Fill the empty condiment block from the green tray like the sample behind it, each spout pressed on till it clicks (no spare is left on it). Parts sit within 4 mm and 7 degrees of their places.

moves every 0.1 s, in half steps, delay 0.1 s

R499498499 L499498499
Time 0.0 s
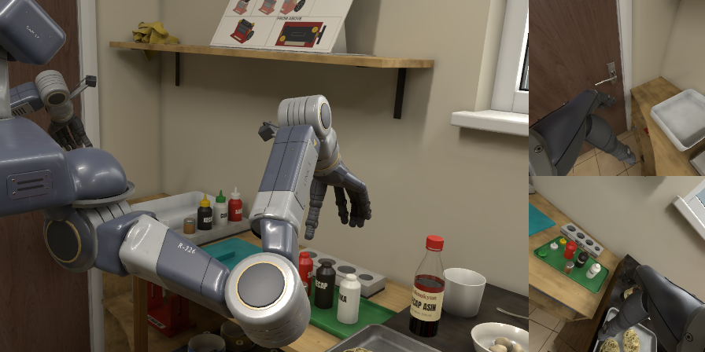C515 R533580473500600500568500574096t515488623i521606624m504606625r487607622l472604602e505576392 L377577607537588530563500422096t515512623i521394624m504394625r487393622l472396602e306562549

B503503500
B512512500
R499500501 L499502501 B523523500
B533532500
B538537500
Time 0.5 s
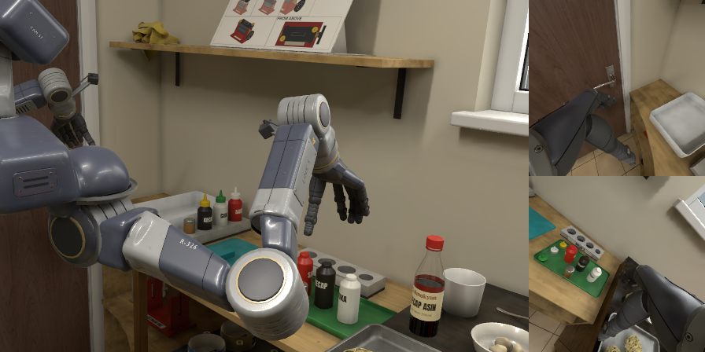C515 R533580484499600501568500573096t515488623i521606624m504606625r487607622l472604602e504576405 L377577618537588531563500422096t515512623i521394624m504394625r487393622l472396602e306562562

B539537500
B534533500
B526526500
B516516500
hold
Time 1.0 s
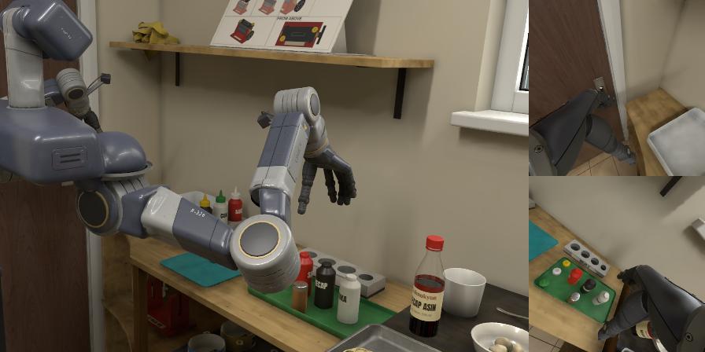C515 R532580509500600500568501573096t515488623i521606624m504606625r487607622l472604602e504576427 L376578644537588530563500422096t515512623i521394624m504394625r487393622l472396602e305562584

hold
hold
hold
hold
hold
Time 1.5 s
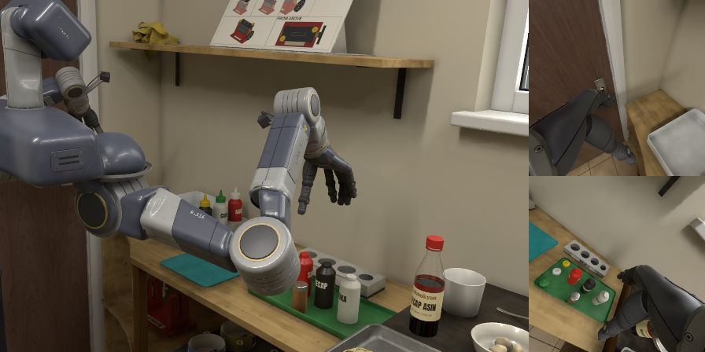C515 R532580507499600500568500574096t515488623i521606624m504606625r487607622l472604602e504576427 L376577642537588530563500422096t515512623i521394624m504394625r487393622l472396602e305562584

hold
hold
hold
hold
R500498500 L500498500
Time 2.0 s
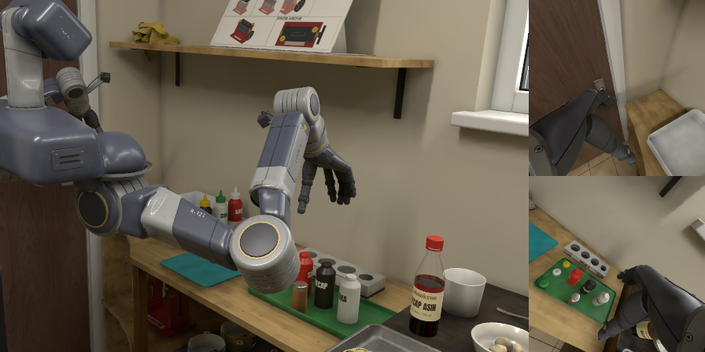C515 R532580507499600500568500574096t515488623i521606624m504606625r487607622l472604602e504576428 L376577642537588530563500422096t515512623i521394624m504394625r487393622l472396602e305562584

R499490501e501490501 L500490500e501490501
R499478499e500478500 L499478499e500478500
R497466497e500468500 L497466497e500468500
R499456496e503460503 L497456497e503462503
R497456497e501460504 L497454497e503462503
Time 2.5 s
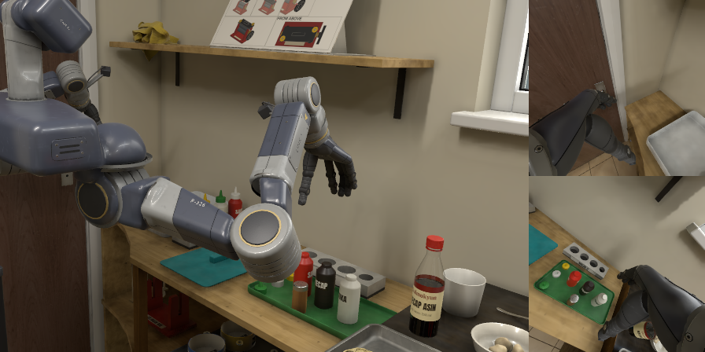C515 R532573508499600500568500573096t515488623i521606624m504606625r487607622l472604602e504570428 L376570643537588530563500422096t515512623i521394624m504394625r487393622l472396602e305556585

R499456499e503458503 L499456499e501458501
R499462499e501462501 L499462499e501462501
R499462499e501464501 L499462499e501464501
R499466499e501466501 L499466499e501466501
R499468499e500468500 L499468499e501466501
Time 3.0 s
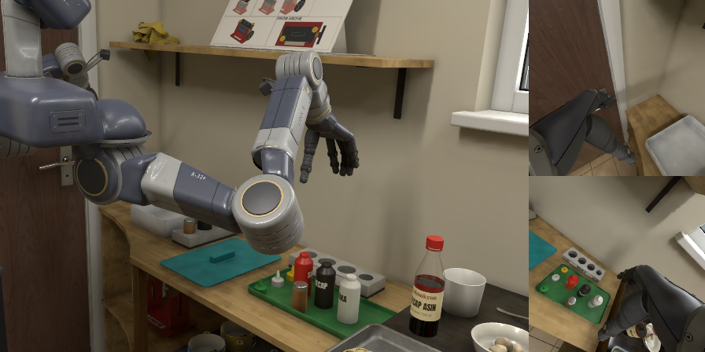C515 R532562508499600500568500574096t515488623i521606624m504606625r487607622l472604602e504559428 L376560643537588530563500422096t515512623i521394624m504394625r487393622l472396602e305545585

R499464499e500464500 L499464499e501464501
R497462497e501462501 L499462499e501462501
R497462497e501464501 L499462499e501464501
R499464499e501466501 L497464497e501466501
R499466499e500466500 L497466497e501466501
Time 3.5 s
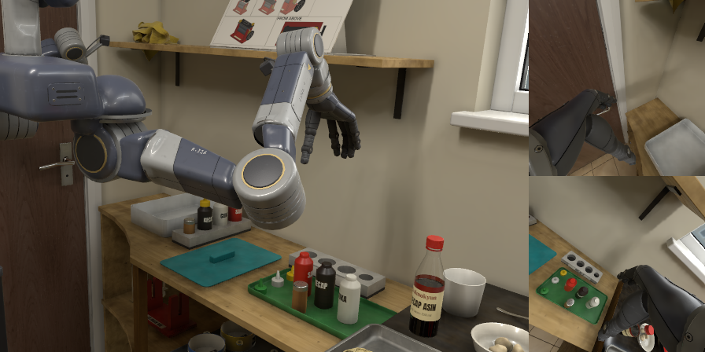C515 R532553508499600500568500574096t515488623i521606624m504606625r487607622l472604602e504551428 L376551643537588530563500422096t515512623i521394624m504394625r487393622l472396602e305538585

R499462499e500462500 L499462499e501462501
R499462499e500462500 L499462499e501462501
R499460499e501462501 L499460499e501460501
R497462497e501462501 L497462497e501460501
R497462497e500462500 L497462497e500460500
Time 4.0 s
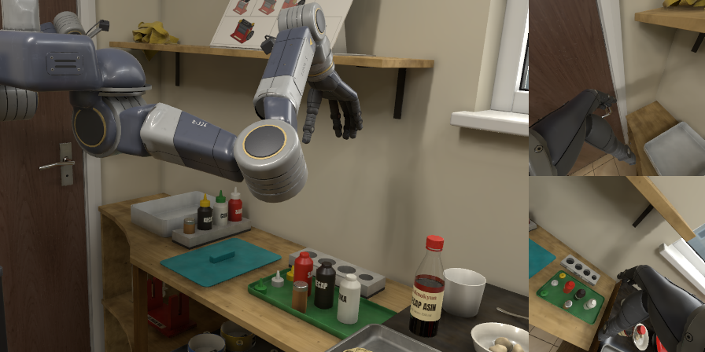C515 R532542508499600500568500574096t515488623i521606624m504606625r487607622l472604602e504539428 L376540643537588530563500422096t515512623i521394624m504394625r487393622l472396602e305525585

R500470497e499468499 L499470499e500464500
R500482497e499478499 L499480499e500476500
hold
hold
hold
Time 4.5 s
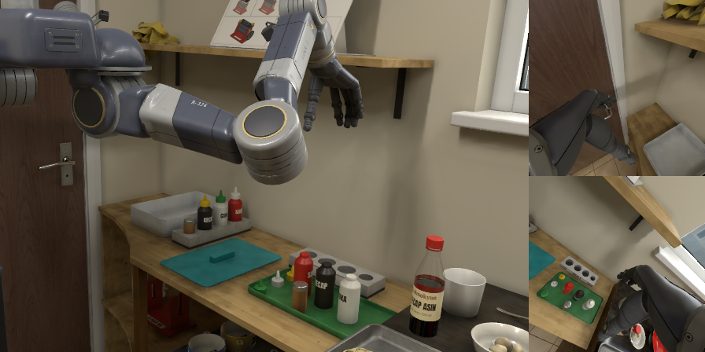C515 R532538508499600500568500574096t515488623i521606624m504606625r487607622l472604602e504534427 L376535643537588530563500422096t515512623i521394624m504394625r487393622l472396602e305520584

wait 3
Rr500497501
Ri501500500m501500500r500476499l501488505
Ri502500500m502500500r501442481l504457504
Ri502500500r502440455l507437480
Rr503462450l506450456
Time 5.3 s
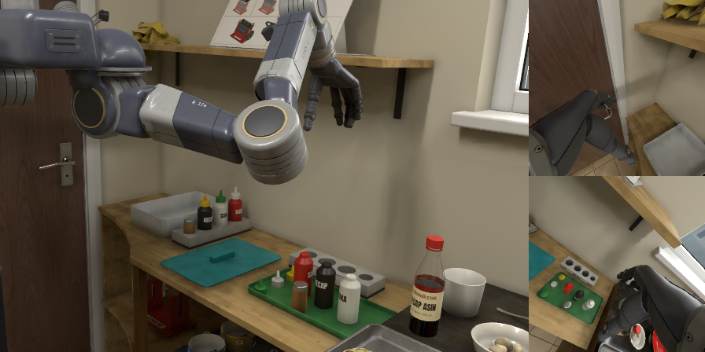C515 R533538508499600500568500574096t515488623i522605624m505606625r487577620l473588608e504534427 L376535643537588530563500422096t515512623i521394624m504394625r487393622l472396602e305520584

Rl503478458
Rr501499489l500498476
Rr500500498l500501494
R496506498503504500500t500505501i501491501m500494500r500501496l500501496
R494530500507514502500t500512501i501485501m500488500
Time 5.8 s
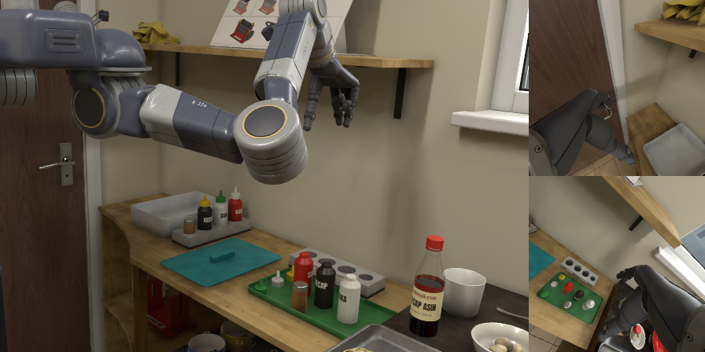C515 R532538508499600500568500574096t515488623i523606624m506606625r490540570l478538562e504534427 L376535643537588530563500422096t515512623i521394624m504394625r487393622l472396602e305520584

R493554501513524502500t500512501i500486500m500488500
R493568501515528502500t500513500i500489500m500488500
R490572501515530502500t500512500i500495500m500488500
R490574501515532502500t500506500i500494500m500490500e469562488
R491574503515532502500t500506500m501495500e467560487
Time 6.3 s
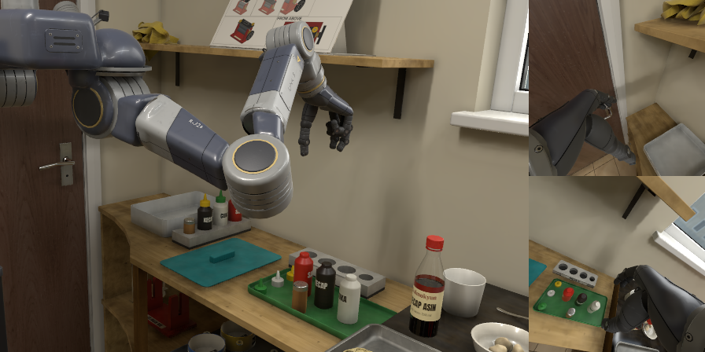C515 R531555509499599513584494555065t515507624i524586625m506587625r490540567l478539560e497551423 L376535643537588530563500422096t515512623i521394624m504394625r487393622l472396602e305520584

R490572504515532502500i500498500m501500500r500500499
R489572502515532502500t500501500i500499500m500499500
R490572501515532502500t500502500i500498500m500498500
R490574501517532503500t500501500i500499500m500499500e450568505
R489574502515532502500e445566508
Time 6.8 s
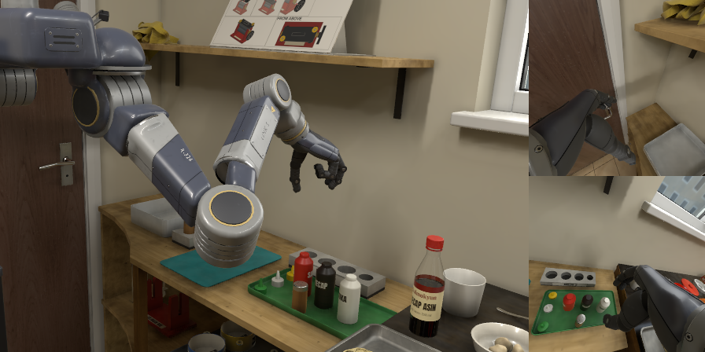C515 R529573511502597526595490529058t515510624i524583625m506583625r490540566l478539560e488566423 L376535643537588530563500422096t515512623i521394624m504394625r487393622l472396602e305520584

R489574502515532502500e441566513
R490572504515532502500e436566519
R491574503515532502500e430564521
R490574501515532502500e426558523
R490574501515532502500e424550524
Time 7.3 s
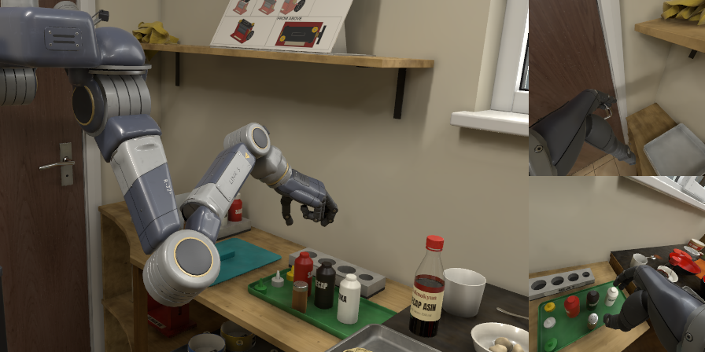C515 R526595513510591540599491494057t515511624i524582625m507583625r490540566l478539560e467588428 L376535643537588530563500422096t515512623i521394624m504394625r487393622l472396602e305520584

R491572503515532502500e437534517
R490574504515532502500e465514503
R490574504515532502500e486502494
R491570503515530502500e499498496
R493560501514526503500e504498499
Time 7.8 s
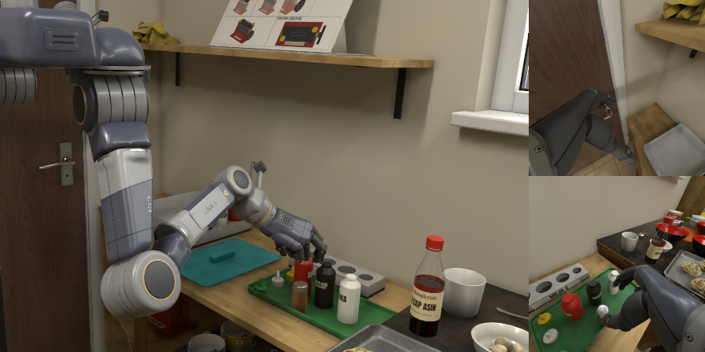C515 R524615515522585548593496464057t515511624i524582625m507583625r490540566l478539560e458592429 L376535643537588530563500422096t515512623i521394624m504394625r487393622l472396602e305520584

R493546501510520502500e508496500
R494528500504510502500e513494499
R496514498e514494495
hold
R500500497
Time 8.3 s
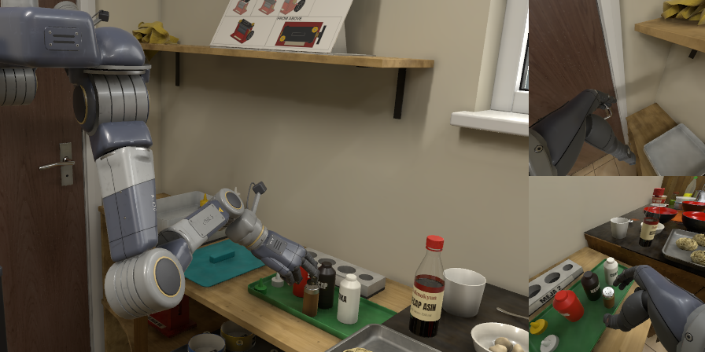C515 R523624515527583550588500453057t515511624i524582625m507583625r490540566l478539560e460591428 L376535643537588530563500422096t515512623i521394624m504394625r487393622l472396602e305520584

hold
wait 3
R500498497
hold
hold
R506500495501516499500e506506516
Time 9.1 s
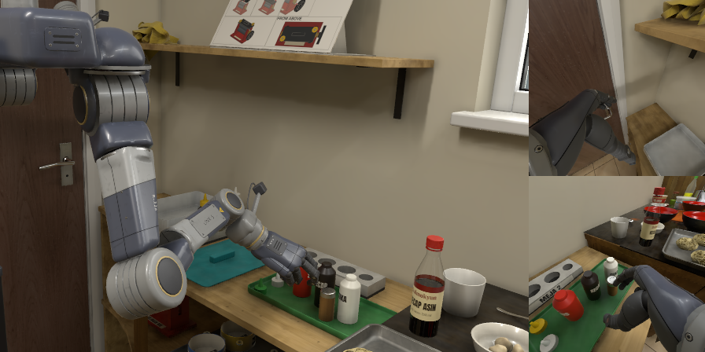C515 R523624515527583550588500453057t515511624i524582625m507583625r490540566l478539560e460590428 L376535643537588530563500422096t515512623i521394624m504394625r487393622l472396602e305520584

R513500493501530499500e511514536
R517500495500536500500e499524552
R517500495500536500500e484532562 L500500497
R517502495501536499500e469536570
R516502494501536499500
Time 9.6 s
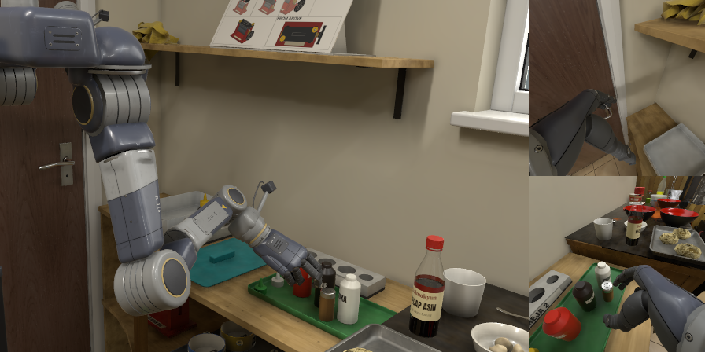C515 R528624514540582541572500430057t515511624i524582625m507583625r490540566l478539560e458597442 L376536643537588530563500422096t515512623i521394624m504394625r487393622l472396602e305520584

R514502492500538500500
R516502491500538500500
R519502494501536499500
R520500495501532499500
R516500496500520500500
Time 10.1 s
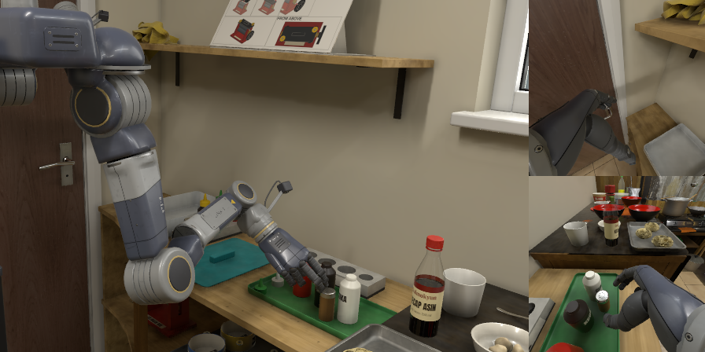C515 R532625512551582527547500412057t515511624i524582625m507583625r490540566l478539560e462599453 L376535643537588530563500422096t515512623i521394624m504394625r487393622l472396602e305520584

R510500496500508500500
hold
hold
R500498497
hold
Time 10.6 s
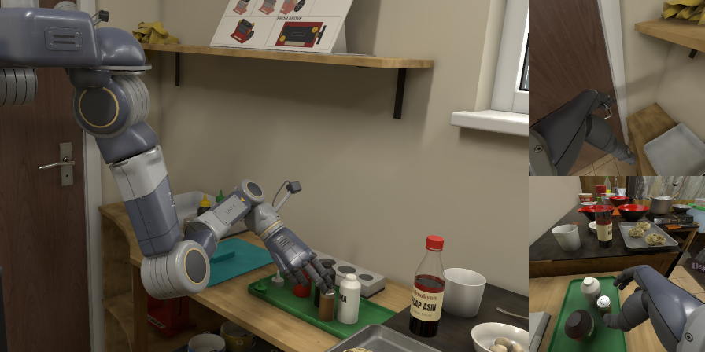C515 R535625511553582522538500407057t515511624i524582625m507583625r490540566l478539560e466597456 L376535643537588530563500422096t515512623i521394624m504394625r487393622l472396602e305520584

R504504499t500504500i500496500m500496500
R520524506t500512500i500488500m500488500
R535544514i500488500m500488500
R531548512500498500500t500511500i500488500m500488500
R515540505t500510500i500493500m500489500e513494505
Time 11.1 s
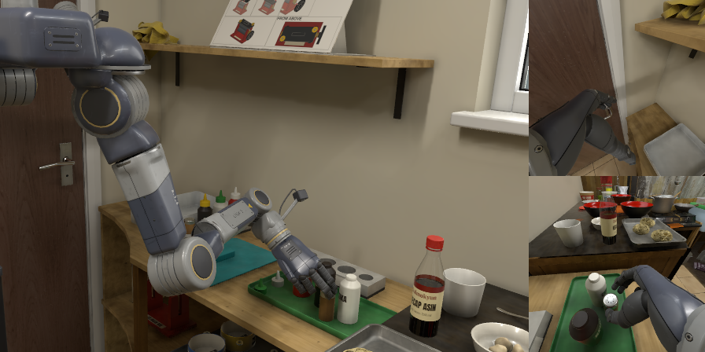C515 R540633514553582522539500408033t515523624i524570625m506571625r490540566l478539560e470596458 L376535643537588530563500422096t515512623i521394624m504394625r487393622l472396602e305520584

R504524499t500508500i500495500m500495500
Rt500501499i500499499m500499499
Rt500507498i499497499m500497498r500500499l501500499
Rt500513496i499494498m499494497r500500497l501500497
Rt500514497i499493499
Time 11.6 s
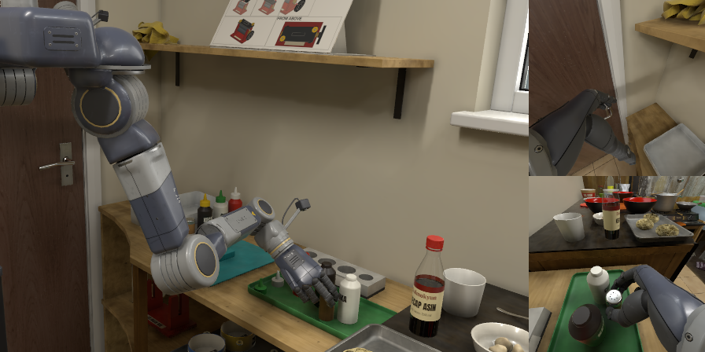C515 R541636514553582522539500408028t516524624i524567625m507568625r490540565l479539559e470596458 L376535643537588530563500422096t515512623i521394624m504394625r487393622l472396602e305520584

Rt500514497i499492499m499493498r500500497l501500497
R500496497r500500497l501500498
R499470496500498500500m500493498l500500498
R500436497500492500500i499493498r500500497l500500498
R502410496500484500500
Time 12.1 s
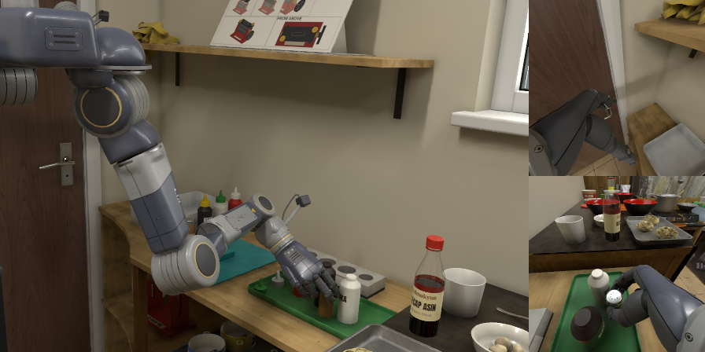C515 R541629514552582523541500409028t515524624i524567626m506567625r490540560l479539555e470596457 L376535643537588530563500422096t515512623i521394624m504394625r487393622l472396602e305520584

R502396496500476500500t502514497r500501497l500501498e514490476
R504394502500472500500e528482477
R515402513500472500500e540476487
R535440538500472500500r499501498l500501498e552472506
R553482566501472499500e556468519
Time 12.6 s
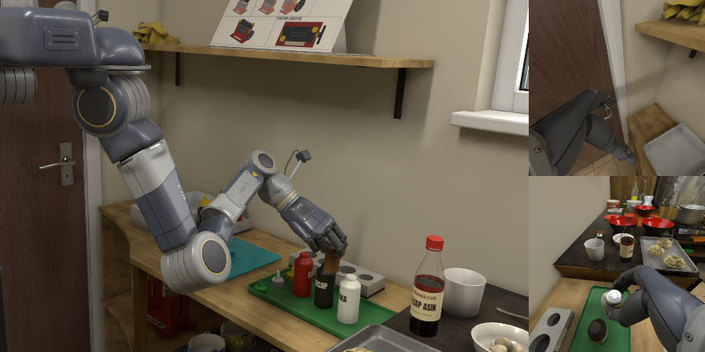C515 R543606517546582534560500420028t515524624i524567625m506567625r490541558l479540553e475592453 L376535642537588530563500422096t515512623i521394624m504394625r487393622l472396602e305520584

R561518577501472499500e546470526
R562536576500472500500r500502499l500501499e537474528
R560544573500472500500e534476531
R558544572501472499500e534474534
R558546572501472499500e531470539
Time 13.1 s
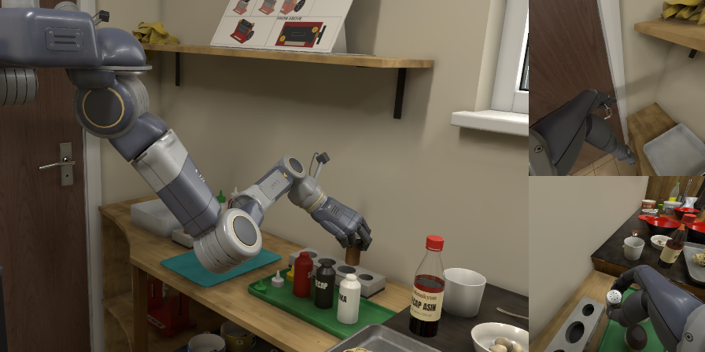C515 R559613538535582545579500439028t515524624i524567625m506567625r490543556l478542551e488584460 L376535643537588530563500422096t515512623i521394624m504394625r487393622l472396602e305520584

R557548567503474500500e528470545
R542544551501480501500e521478540
R527538532500486500500e512486530
R514526515501492499500
R506516503
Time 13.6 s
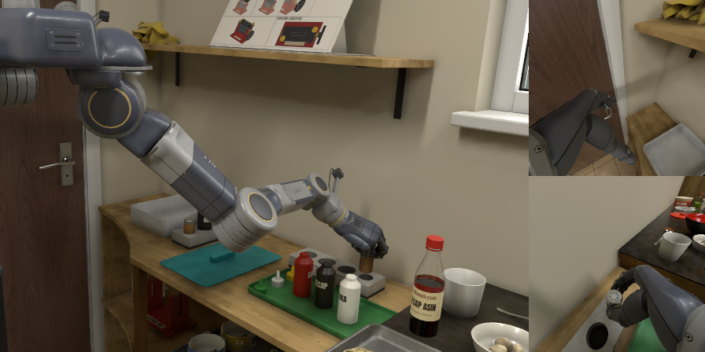C515 R571624553526582551589500455028t515524624i524567625m506567625r490543556l478542550e494578470 L376535643537588530563500422096t515512623i521394624m504394625r487393622l472396602e305520584

R499508499
hold
hold
hold
R499504499499502499500
R499508499497502497500
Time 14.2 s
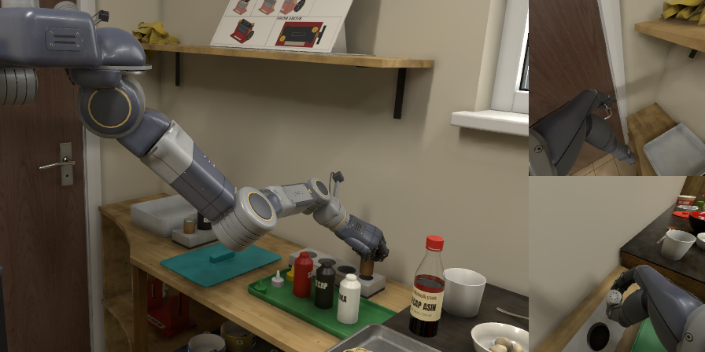C515 R571625553526582552589500455028t515524624i524567625m506567625r490543556l478542550e494578471 L376535643537588530563500422096t515512623i521394624m504394625r487393622l472396602e305520584

R499516499
R499522499
R499528499
R500530497
R500526497
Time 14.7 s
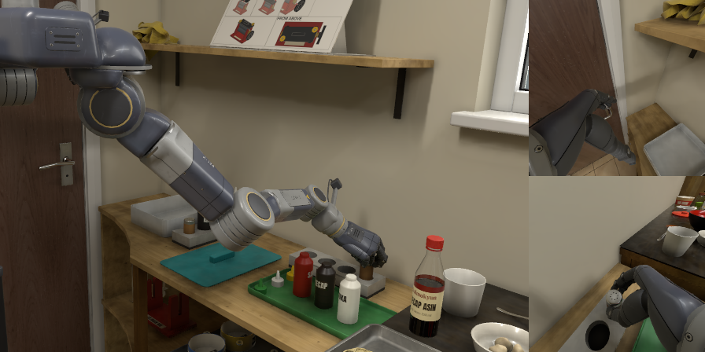C515 R571631553527582550589499454028t515524624i524567625m506567625r490543556l478542550e493579473 L376535643537588530563500422096t515512623i521394624m504394625r487393622l472396602e305520584

R497518497
hold
hold
R500500497
hold
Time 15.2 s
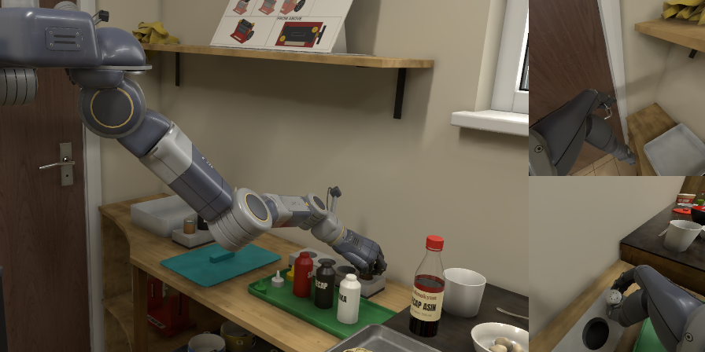C515 R571635553527582550589499454028t515524624i524567625m506567625r490543556l478542550e492579474 L376535643537588530563500422096t515512623i521394624m504394625r487393622l472396602e305520584

hold
Rt500511498i499494499m500496499
R499502499t500504500i500498500m500498500
Rt500499500i500501500m500501500
R499500499t500498500i500502500m500502500
R500498497t500497500i500503500m500503500
R500492497t500496500i500504500m500504500
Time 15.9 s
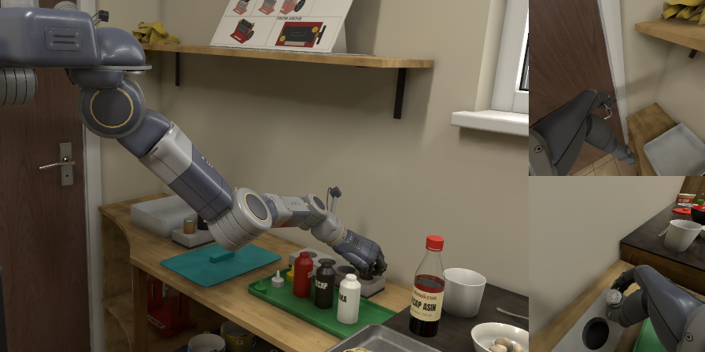C515 R571635553527582550589499454033t515522625i524569626m506570626r490543556l478542550e492579474 L376535643537588530563500422096t515512623i521394624m504394625r487393622l472396602e305520584

R496476496t500489500i500512500m500512500r500498504l500498504
R489460497500502500500t500484500i500518500m500518500l500499503e506494486
R475452493500512500500r500498507l501498506
R464452490500524500500i500508499r500500504l501499502
R452462490501532501500r500500504l500500502
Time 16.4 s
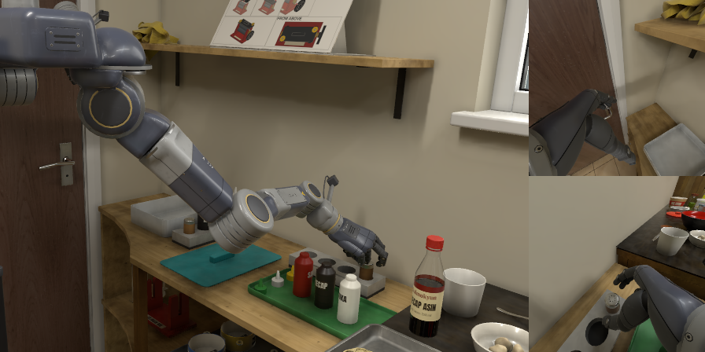C515 R568626552530582548586498449066t515506625i524587626m506587626r490541561l478540555e493579471 L376535643537588530563500422096t515512623i521394624m504394625r487393622l472396602e305520584

R445472491501536499500r500500502l500500502
R441480489501538499500r500500502
R438486489501538501500t500501500r500500502
R437488488501538501500l500500502e490502534
R438488486500538500500r500499501e490498536
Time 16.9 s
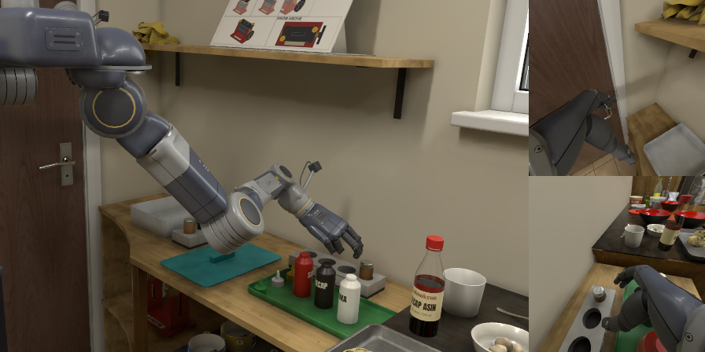C515 R551620549546582535561499421068t515505625i524588625m506589626r490541565l478540558e488582478 L376536643537588530563500422096t515512623i521394624m504394625r487393622l472396602e305520584

R440488488500538500500e487498539
R438490489500538500500l501499501e486498541
R438492489500538500500
R444490489501536501500
R458492490501526501500
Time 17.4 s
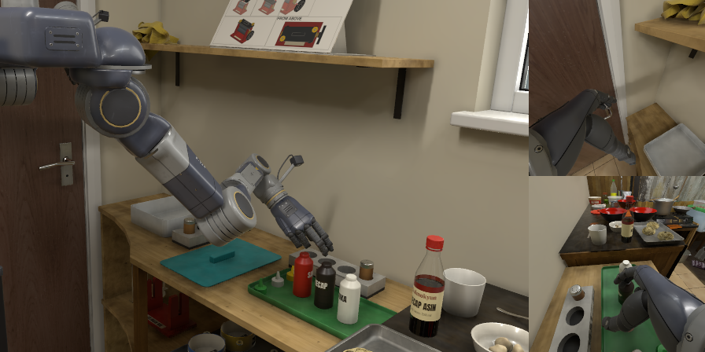C515 R537617546555582519534499406068t515505625i524588625m506589626r490540566l479539560e485582486 L376536643537588530563500422096t515512623i521394624m504394625r487393622l472396602e305520584

R473496492500518500500
R480498494500512500500
R485496495500510500500
R483492502503510500500e468514524
R483492502503512500500e432532533
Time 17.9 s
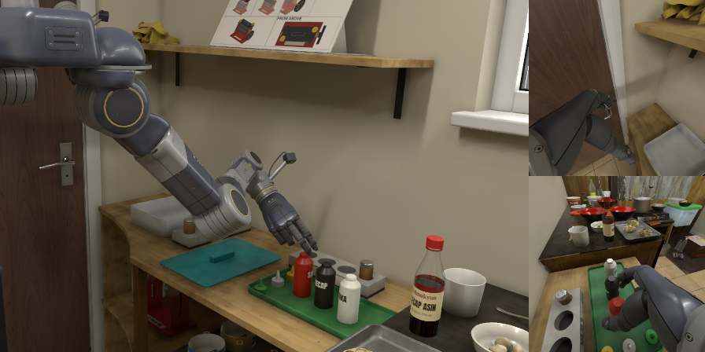C515 R530616545557581511519500402068t515505625i524588625m506589626r490540566l479539560e483582491 L376535643537588530563500422096t515512623i521394624m504394625r487393622l472396602e305520584

R478500491500514500500e414536536
R469504485497520500500e414524539
R467504485500522500500e422512542
R475506491500514500500e447506528
R488508492500506500500e475502512
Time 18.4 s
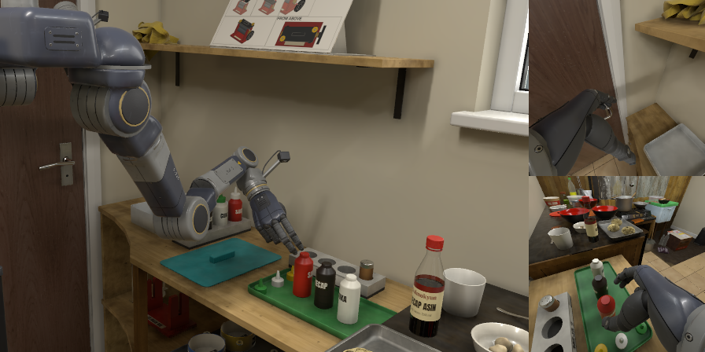C515 R522616543557582502504500400068t515505625i524588625m506589626r490540566l479539560e460590501 L376536643537588530563500422096t515512623i521394624m504394625r487393622l472396602e305520584

R497504494e493500504
hold
hold
hold
R524528497t500503500i500495501m500496500e497494511
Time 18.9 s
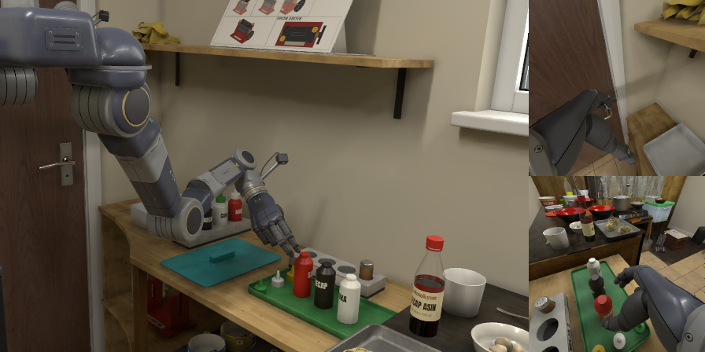C515 R522617543557582502503500400068t515505625i524588625m506589626r490540566l479539560e459590501 L376535643537588530563500422096t515512623i521394624m504394625r487393622l472396602e305520584

R547558498499500499500t500511500i500487501m500488500e504488516
R538564497i500488500m500488500
R521554497t500510500i500489500m500488500
R509532497t500509500i500493500m500494500
R500512497t500509500i500494500m500494500
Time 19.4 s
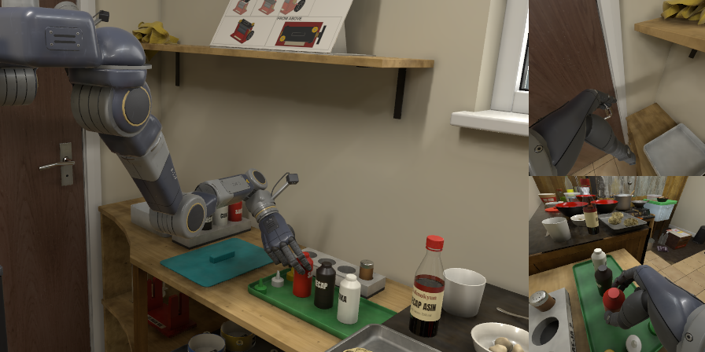C515 R529630543558582501502499400043t516517625i524574626m506575626r490540566l479539560e460588504 L376536643537588530563500422096t515512623i521394624m504394625r487393622l472396602e305520584

Rt500501499i499498499m500498499l500500499
Rt500506498i499496498m500495498r500500498l500501498
Rt500512497i499493498m500493497r500500497l501500497
Rt500514498i499494499m500494498r500500497l501500497
Rt500515498i499493499m500493499r500500497l501500497
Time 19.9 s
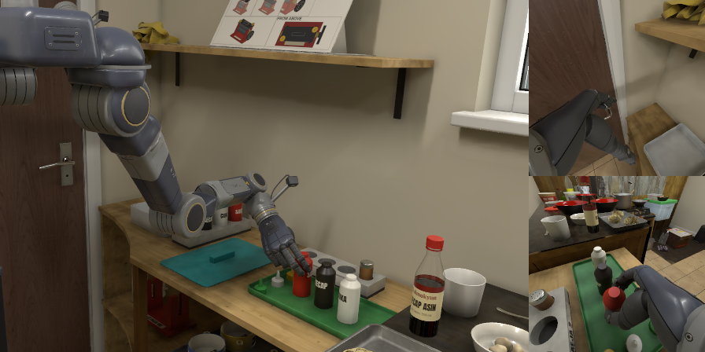C515 R529631543558582501503500400040t516518624i524572625m506573625r490540563l479539557e460588504 L376536643537588530563500422096t515512623i521394624m504394625r487393622l472396602e305520584

Rr500500497
R499496499i499492499r500500497l500500498
R501476501500496500500r500500497l500500498
R503456506500492500500
R504450513500480500500r500501497l500501498
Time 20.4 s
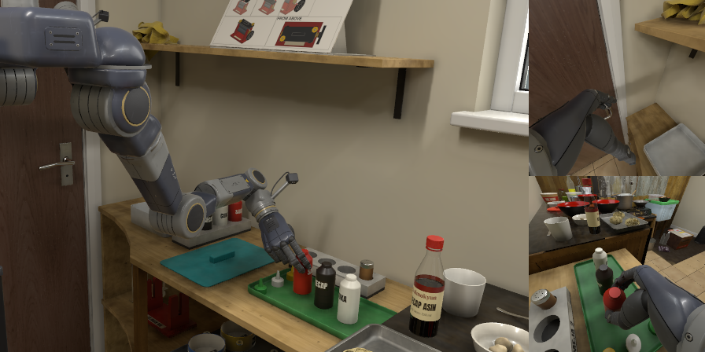C515 R529628543558582502505500400039t515518624i524572626m506573626r490540559l479539554e459588504 L376536643537588530563500422096t515512623i521394624m504394625r487393622l472396602e305520584

R504456519500468500500
R506466524500462500500
R507476531500462500500r499501499l500501499
R510484537500462500500
R510488540501462499500
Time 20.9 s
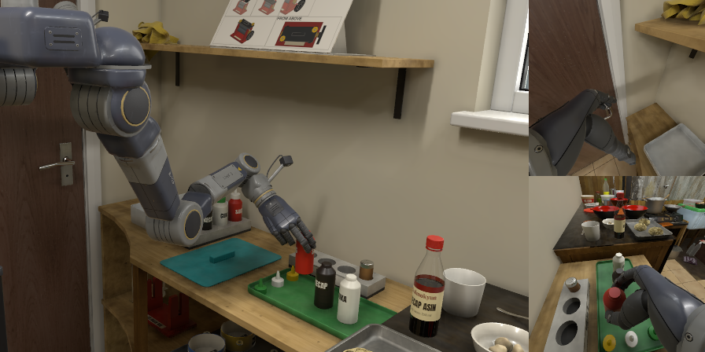C515 R531619553553582521538499408039t515518624i524571626m506573626r490541557l478541552e459591499 L376535643537588530563500422096t515512623i521394624m504394625r487393622l472396602e305520584

R511492539501464499500r500502499l500501499
R510496537500464500500
R510494540500462500500
R510496540500462500500
R510496540501462499500
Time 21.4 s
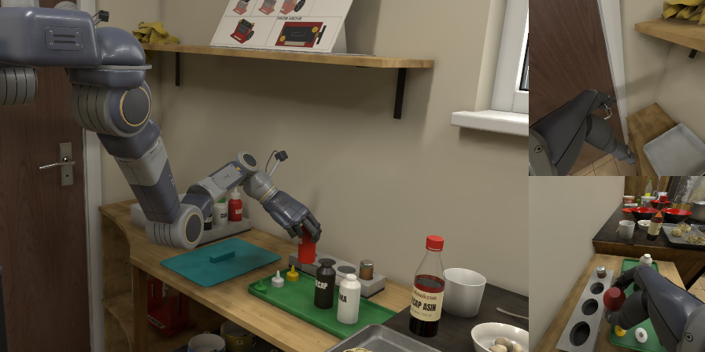C515 R534618565542582538568499426039t515518624i524571626m506573626r490543556l478542551e459592496 L376535643537588530563500422096t515512623i521394624m504394625r487393622l472396602e305520584

R510496540501462499500
R511496539500462500500
R511496539501462501500
R511498541501462501500
R513500540500464500500
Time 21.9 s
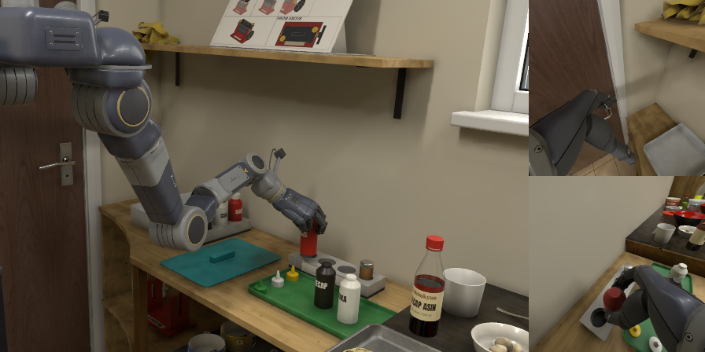C515 R536617576527582550588500452039t515518624i524571626m506573626r490543556l478542551e461592495 L376535643537588530563500422096t515512623i521394624m504394625r487393622l472396602e305520584

R510504537501466499500
R509510530501472499500
R505512520500484500500
R501508507t502514498i499493499m499492498
R500502500
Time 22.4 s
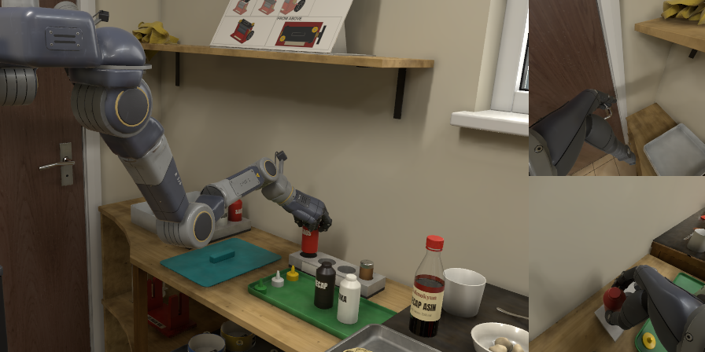C515 R538620586515582555597500474039t515518624i524571626m506573626r490543556l478542551e465591496 L376535643537588530563500422096t515512623i521394624m504394625r487393622l472396602e305520584

hold
hold
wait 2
R500502497
R499508499499500499500
R499516499
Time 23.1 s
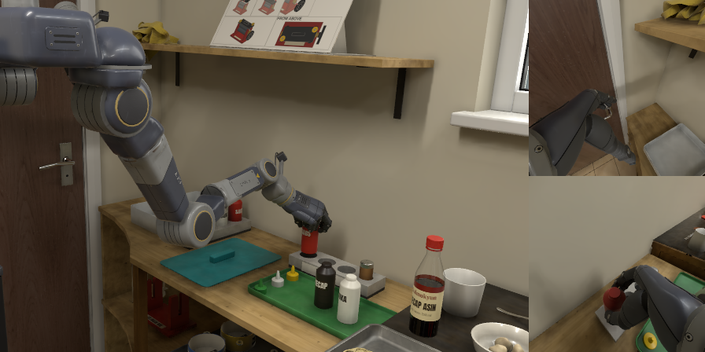C515 R538621586515582555597499474039t515518624i524571626m505572626r490543556l478542551e465591496 L376535643537588530563500422096t515512623i521394624m504394625r487393622l472396602e305520584

R499522499
R499528496
R499530496
R500524497
R500516497
